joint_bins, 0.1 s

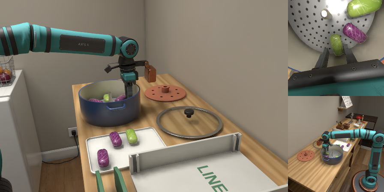R joints 1 2 100 0 77 15, 674 -10 934, 0 0 -100, 27 96 0, 43. Camera 192 -942 1381, 48 79 -39, 85 -53 -2

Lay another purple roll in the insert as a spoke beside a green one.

130 126 126 128 132 139 100
